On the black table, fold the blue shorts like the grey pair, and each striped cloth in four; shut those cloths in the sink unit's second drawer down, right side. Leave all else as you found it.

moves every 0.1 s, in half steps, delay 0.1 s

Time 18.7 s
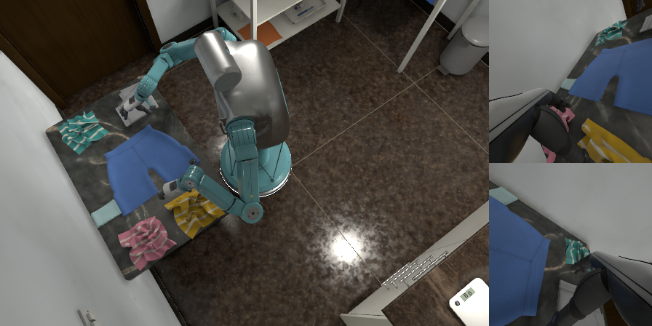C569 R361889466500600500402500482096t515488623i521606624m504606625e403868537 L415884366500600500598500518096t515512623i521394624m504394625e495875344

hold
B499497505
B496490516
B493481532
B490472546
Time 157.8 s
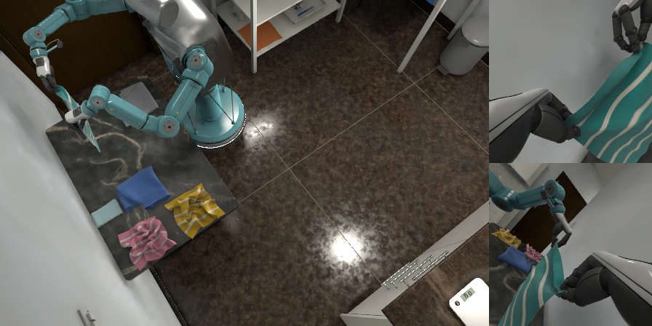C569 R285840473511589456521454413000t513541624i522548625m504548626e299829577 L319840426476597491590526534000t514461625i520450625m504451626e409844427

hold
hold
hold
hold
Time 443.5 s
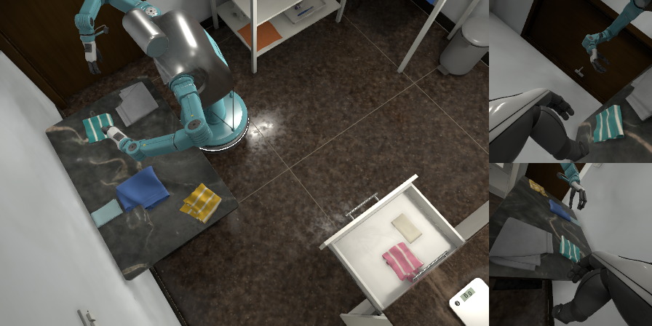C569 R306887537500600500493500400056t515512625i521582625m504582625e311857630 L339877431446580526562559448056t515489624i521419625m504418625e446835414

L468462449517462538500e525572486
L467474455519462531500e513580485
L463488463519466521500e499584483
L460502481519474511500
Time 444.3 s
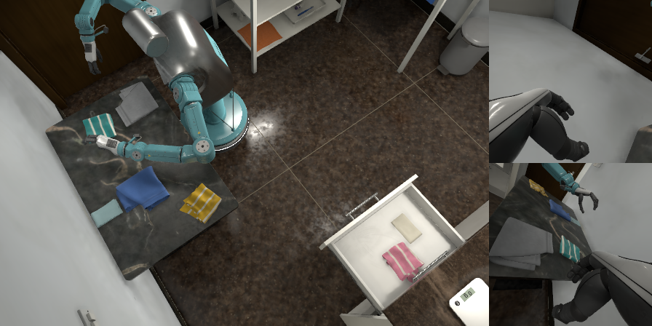C569 R306887537500600500493500400056t515512625i521582625m504582625e311857630 L322871421418555512555583492056t515489624i521419625m504418625e445867408

L462524601498526478500e430532489
L473524612494534479500e433522492
L486518609491534482500e435510495
L497512601491534485500e442504497
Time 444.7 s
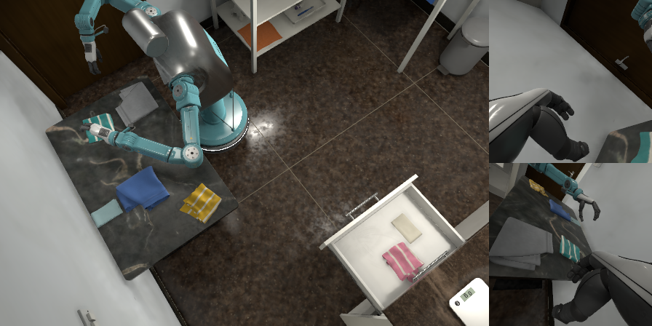C569 R305887537500600500493500400056t515512625i521582625m504582625e311857630 L314877441430567525565574482056t515489624i521419625m504418625e431875405

L504508586490532487500e453500498
L507504571491528492500e462496500
L508504552494522495500e472496499
L505504529496512498500
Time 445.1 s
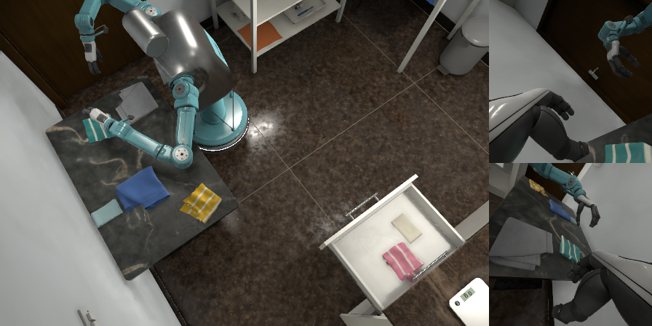C569 R306887537500600500493500400056t515512625i521582625m504582625e311857630 L315879461444575534565566462056t515489624i521419625m504418625e421875405

L503500510499504498500
hold
hold
hold
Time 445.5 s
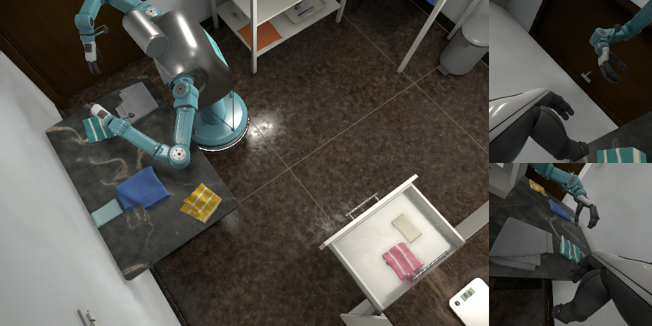C569 R306887537500600500493500400056t515512625i521582625m504582625e311857630 L316880465447577536563564457056t515489624i521419625m504418625e419874405

hold
hold
hold
L500500497
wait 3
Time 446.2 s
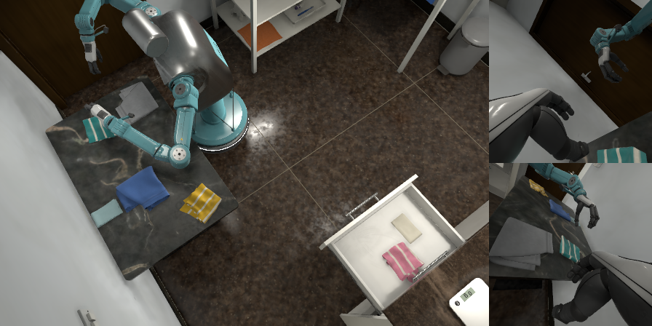C569 R306887537500600500493500400056t515512625i521582625m504582625e311857630 L316880464447577536564564457056t515489624i521419625m504418625e419874405

L494502502495506496500
L490506503489512493500
L485510504488514491500
L485512504487514490500
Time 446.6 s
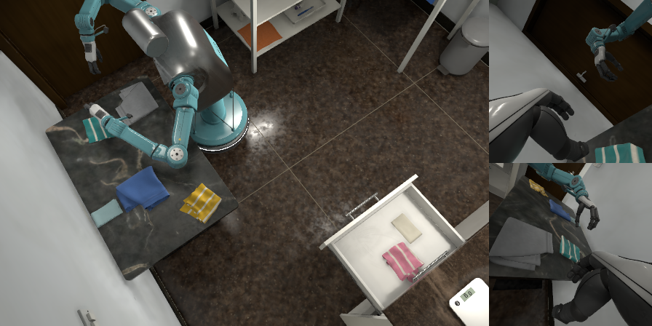C569 R306887537500600500493500400056t515512625i521582625m504582625e311857630 L315881465452580535563560451056t515489624i521419625m504418625e416875405

L482516504486516488500
L482520504485518487500
L481524505483520485500
L478528507481522485500
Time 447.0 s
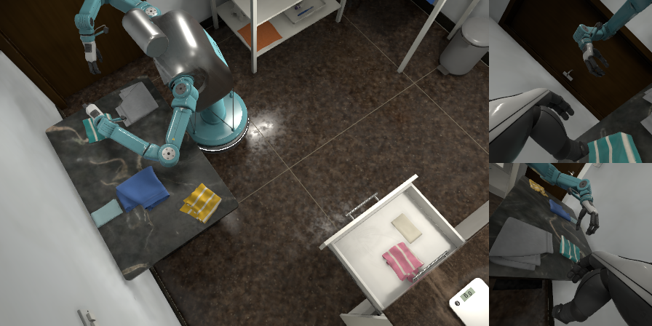C569 R306887537500600500493500400056t515512625i521582625m504582625e311857630 L311885465464588532561548437056t515489624i521419625m504418625e406875407

L476532508479524483500
L476536508478524482500
L476538508478524482500
L476540508479524483500
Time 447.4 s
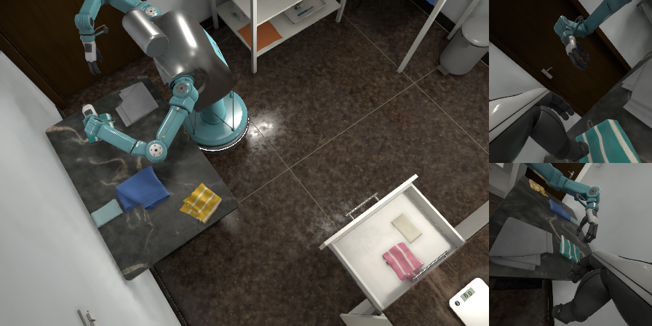C569 R306887537500600500493500400056t515512625i521582625m504582625e311857630 L307893467480595522553530420056t515489624i521419625m504418625e392875411

L478542507479524483500
L478542507481522485500
L479540509480520488500e449486535
L481540508481518492500
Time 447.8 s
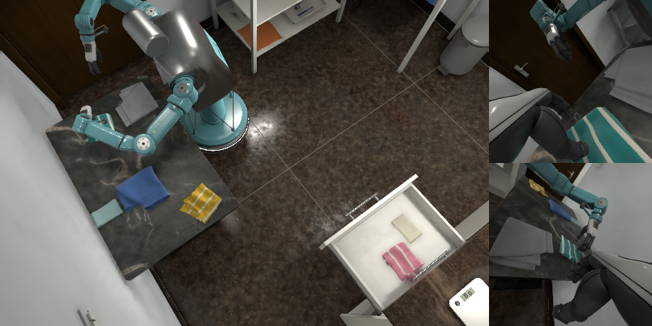C569 R306887537500600500493500400056t515512625i521582625m504582625e311857630 L303902468495599510540511409056t515489624i521419625m504418625e379874419

L486538505484514495500
L491536505489510496500
L496534501
L498530501
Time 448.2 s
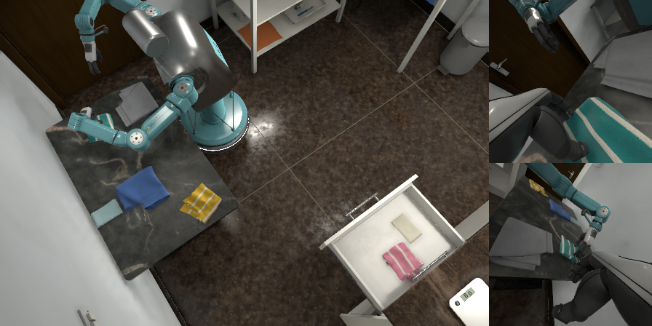C569 R306887537500600500493500400056t515512625i521582625m504582625e311857630 L300910469500600500531500405056t515489624i521419625m504418625e372873425

L500518500498500501500
hold
hold
hold
L500502500
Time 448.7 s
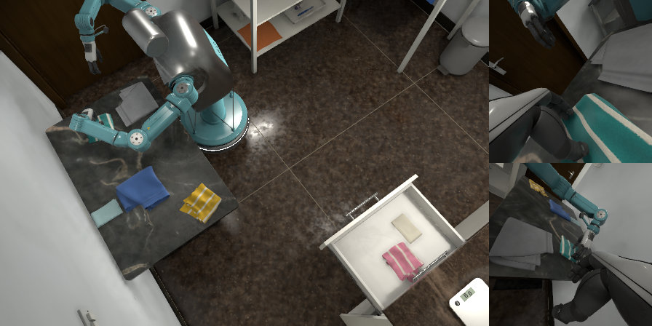C569 R306887537500600500493500400056t515512625i521582625m504582625e311857630 L300913469500600499531500405056t515489624i521419625m504418625e371875425

L500506500
L500510500
L499510498
L500510500
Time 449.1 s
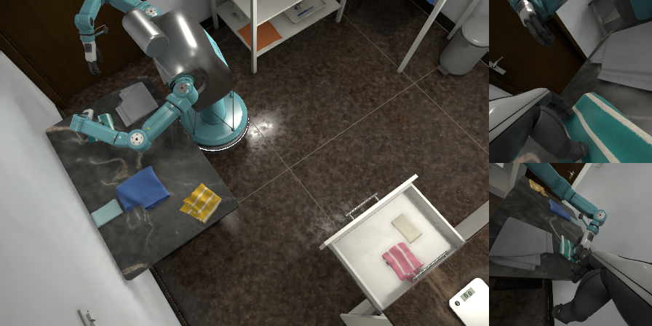C569 R306887537500600500493500400056t515512625i521582625m504582625e311857630 L300915469500600499531500405056t515489624i521419625m504418625e372875425

L500510500
L502512499
L502512499
L500512500t500499500
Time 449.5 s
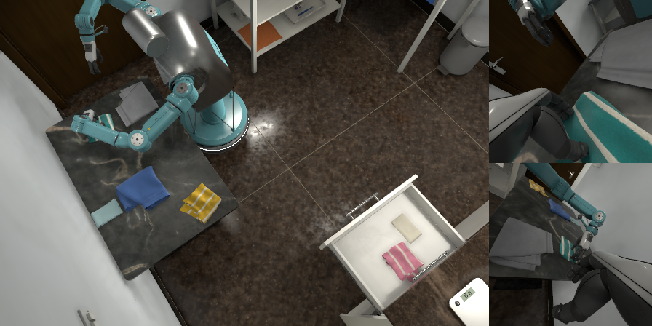C569 R306887537500600500493500400056t515512625i521582625m504582625e311857630 L300916469499600500531500405056t515489624i521418625m504418625e372876425

hold
Li500499501
L500512497m500500501
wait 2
Lt500496500i500502500m500503500
Lt500494500i500505500m500505500
hold
Lt500495500i500505500m500505500
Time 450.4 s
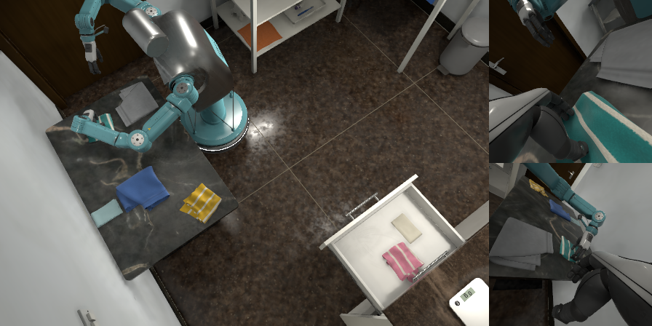C569 R306887537500600500493500400056t515512625i521582625m504582625e311857630 L300916469499600501531501405053t515487624i521420626m504419625e372877425

L500512497t500496500i500505500m500505500
Lt500496500i500506500m500505500
Lt500496500i500506500m500505500
Lt500496500i500506500m500505500
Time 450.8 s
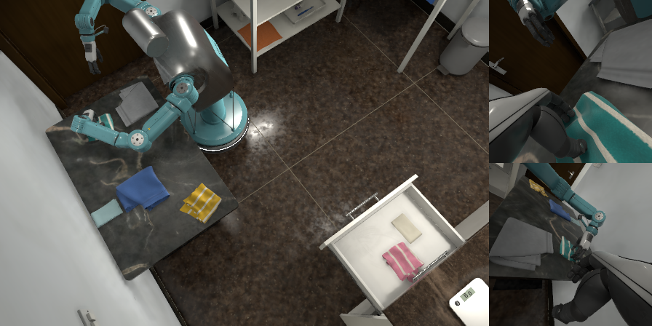C569 R306887537500600500493500400056t515512625i521582625m504582625e311857630 L300916469499600500531501405045t515484624i521423626m504424625e372877425

Lt500496500i500506500m500505500
L502512499t500496500i500506500m500505500
Lt500495500i500506500m500505500
Lt500495500i500507500m500505500
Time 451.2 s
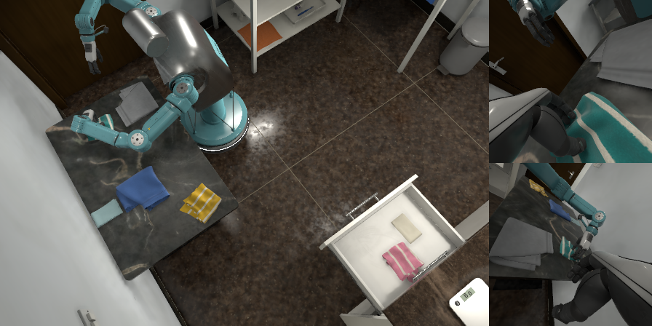C569 R306887537500600500493500400056t515512625i521582625m504582625e311857630 L300916469499600500531501405037t515481624i521429626m504430625e372876425

Lt500495500i500507500m500505500
Lt500495500i500507500m500505500
Lt500495500i500507500m500505500
Lt500494500i500507499m500505500
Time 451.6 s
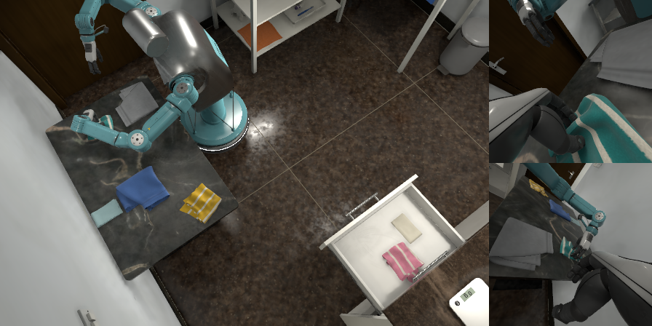C569 R306887537500600500493500400056t515512625i521582625m504582625e311857630 L300916469499600500531501405027t515477625i521436626m504436625e372876425

Lt501494500i500508499m500505500
Lt501493500i500507500m500505500
Lt501493500i500506500m500505500
Lt501492500i500507500m500505500
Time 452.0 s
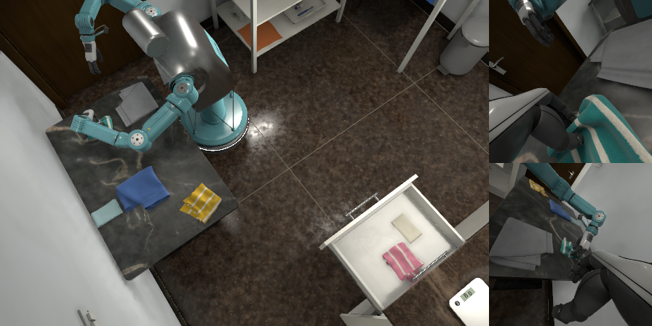C569 R306887537500600500493500400056t515512625i521582625m504582625e311857630 L300916469499600500531500405016t515473625i521443626m504441625e372876425

L500512497t500492499i500508499m500505500
Lt500497499i500508498m500506500
L502512499i500504499m500506500
Li500502499m500506499
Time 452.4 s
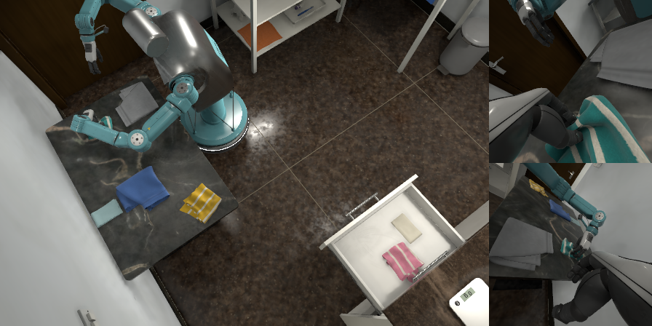C569 R306887537500600500493500400056t515512625i521582625m504582625e311857630 L300916469499600500531500405008t515470625i521448626m504446626e372876425

Lt501495499i500503499m500502499
Lt501490498i500505498m500502499
Lt501486497i499507498m500502498
L502512496t502484496i499507497m500503498
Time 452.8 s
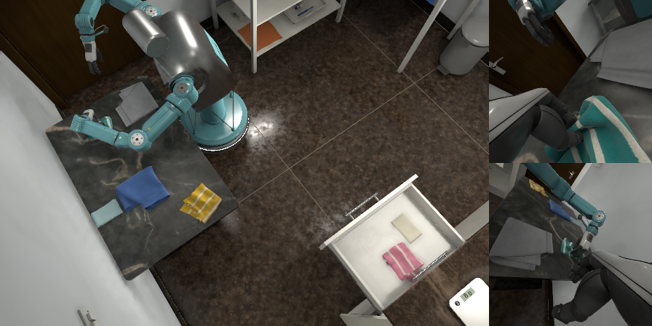C569 R306887537500600500493500400056t515512625i521582625m504582625e311857630 L300916469499600500531500405006t514471625i521451625m504449626e372876425

Li499507497m500504498
L502514499
hold
L502512499
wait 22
L500498497
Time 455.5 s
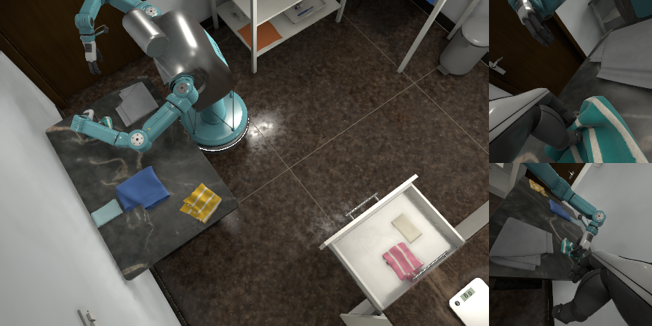C569 R306887537500600500493500400056t515512625i521582625m504582625e311857630 L300916469499600500531500405005t515469625i521450626m503449625e372876425

L500492497500500497500
L502486499m501504498
L502478499
L500474500502500499500
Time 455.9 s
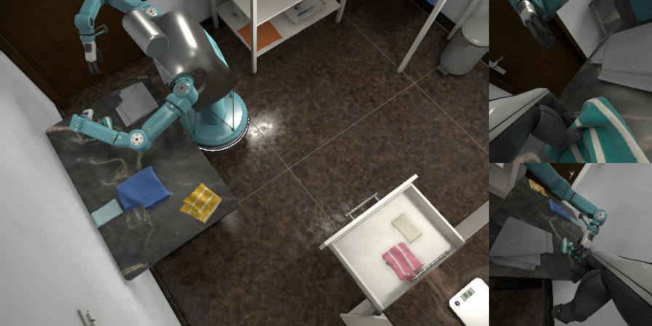C569 R306887537500600500493500400056t515512625i521582625m504582625e311857630 L300914469500600500531500405004t515468625i521450625m504449625e371876425

L500472500
L500468500500498500500
L502466499
L504462499500498500500
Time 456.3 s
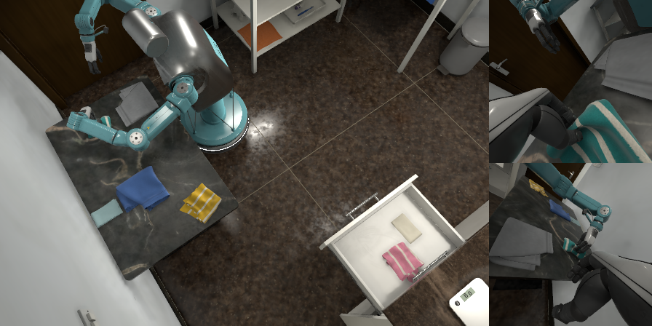C569 R306887537500600500493500400056t515512625i521582625m504582625e311857630 L300907469500600500532500405004t515468625i521450625m504449625e371873425

L508462501
L513462500499498498500
L513462500500496500500
L513464500502496499500e510478490
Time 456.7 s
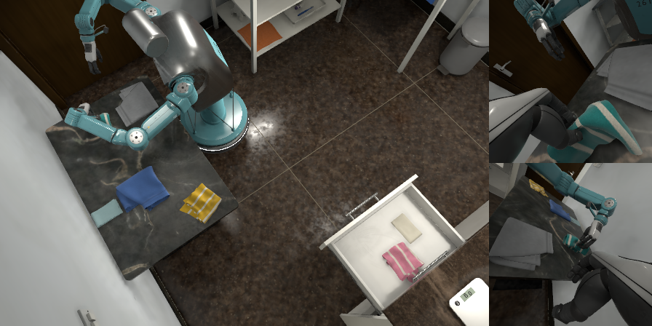C569 R306887537500600500493500400056t515512625i521582625m504582625e311857630 L302899469501600500533499406004t515468625i521450625m504449625e372869424

L516466501502496499500
L518468501500496500500
L521472501500496500500
L521476501500496500500
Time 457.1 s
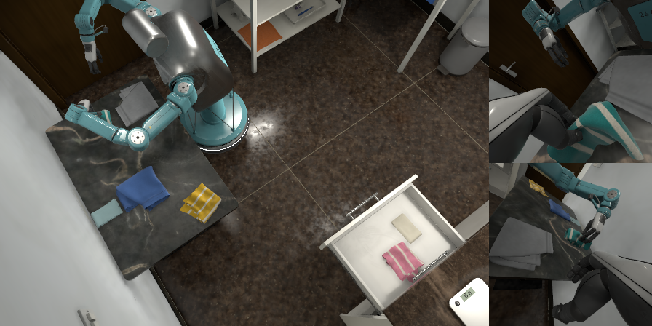C569 R306887537500600500493500400056t515512625i521582625m504582625e311858630 L306891469501600500536500407004t515468625i521450625m504449625e374865422

L520478500500496500500
L521482501500496500500
L521484501
L518486501499498498500
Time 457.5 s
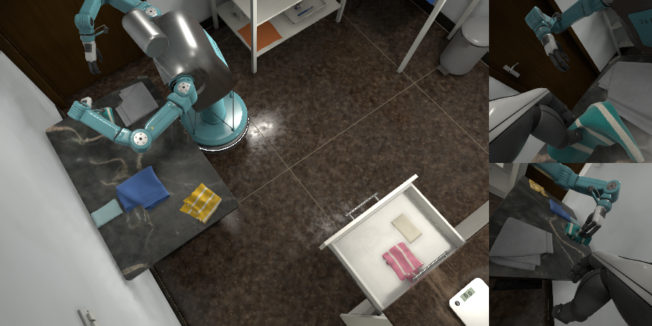C569 R306887537500600500493500400056t515512625i521582625m504582625e311858630 L311887469500600500539500408004t515468625i521450625m504449625e377863419

L516488501
L510492500502498499500
hold
hold
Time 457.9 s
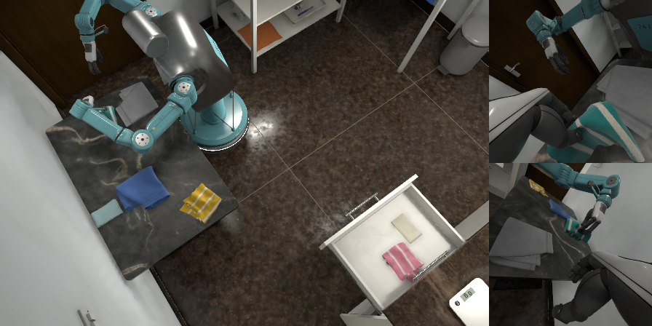C569 R306887537500600500493500400056t515512625i521582625m504582625e311858630 L314884469501600500540500408004t515468625i521450625m504449625e379862418

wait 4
L498500501
hold
hold
hold
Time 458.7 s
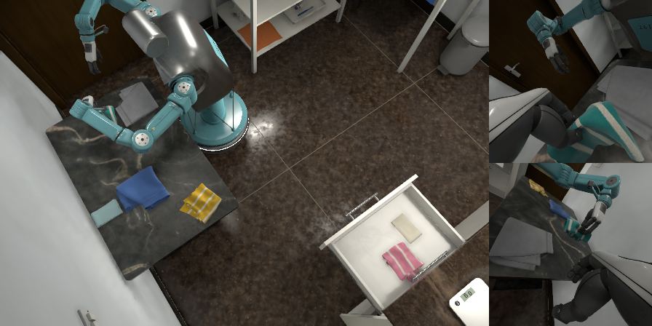C569 R306887537500600500493500400056t515512625i521582625m504582625e311858630 L313885469501600501540500408004t515468625i521450625m504449625e379862418

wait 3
R490506500494496499500
R480510500489492499500
R471514502483488501500
R466516501480486500500
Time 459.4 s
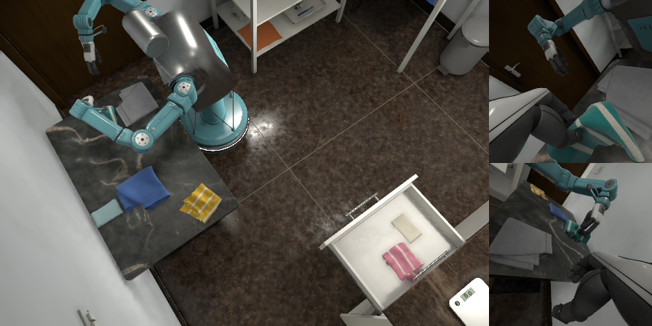C569 R303888537501600494497494400056t515512625i521582625m504582625e311859631 L313885469501600501540500408004t515468625i521450625m504449625e379862418

R463518501479484499500
R463518501479484499500
R468516502483486501500
R476514501486490501500
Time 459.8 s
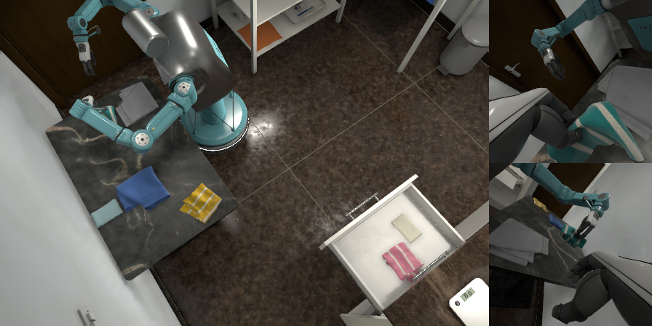C569 R295892536503598479508479403056t515512625i521582625m504582625e313865635 L313885469501600501540500408004t515468625i521450625m504449625e379862418

R486508501
hold
R500500500500500500500
hold
hold
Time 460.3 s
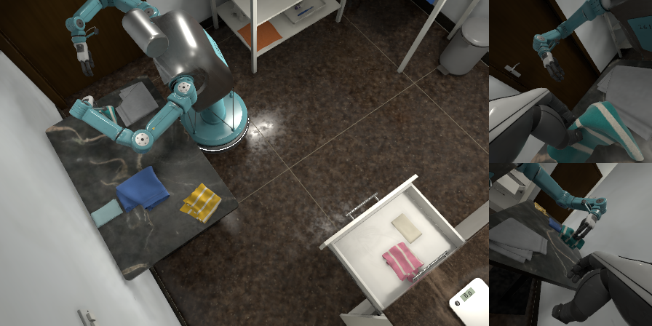C569 R293893536503597475512474404056t515512625i521582625m504582625e314867635 L313885469501600501540500408004t515468625i521450625m504449625e379862418

hold
B498506506
B494517515
R504498495 B489529525
B484539535
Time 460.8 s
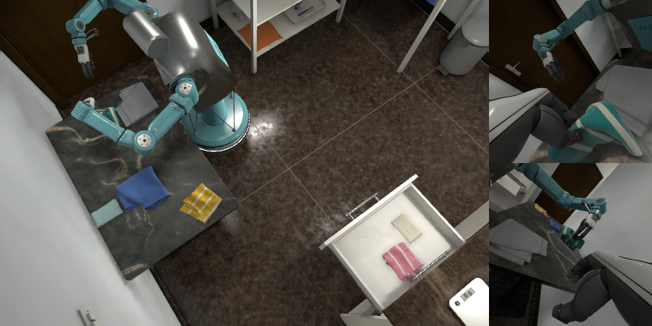C569 R295894531504597474514474404056t515512625i521582625m504582625e314867630 L317885465502600500542500409004t514468625i521450625m504449625e384862415

L502500499 B481547542
B479553547
B477556550
B476557552
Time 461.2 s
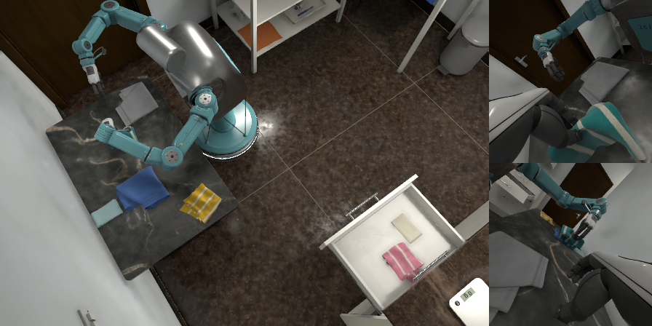C569 R315894499507597475526474407056t515512625i521582625m504582625e321867600 L345885436501600501553500415004t514468625i521450625m504449625e417862395

L501498502498500501500 B477556551
B479552547
B482545541
B485537533
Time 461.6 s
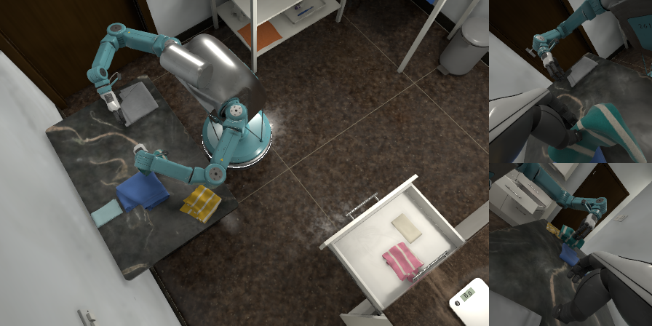C569 R345893463511597477540475412056t515512625i521582625m504582625e335867563 L384885405500600500566500425004t514468625i521450625m504449625e462862376

B489527524
B494516514
B498506507
B502507508
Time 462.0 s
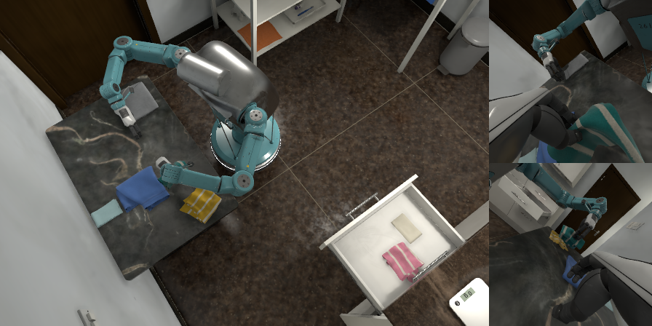C569 R362893446512597478547475415056t515512625i521582625m504582625e344867546 L406884392500600501571500430004t514468625i521450625m504449625e486862369

B505518516
L504502495 B508531528
B509542538
B510550546
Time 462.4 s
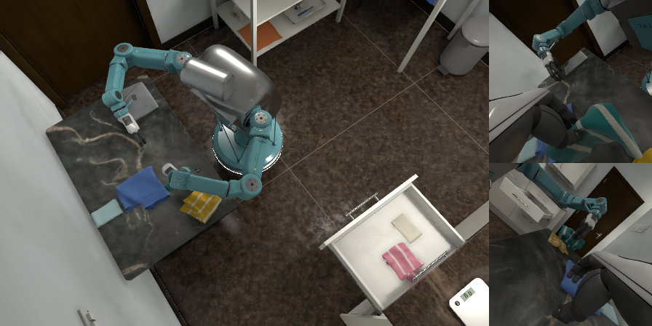C569 R369893434514597478551474418056t515512625i521582625m504582625e347867532 L416885382501600500575499434004t514468625i521450625m504449625e497862363

B512556551
B513560555
B512562557
B512561556
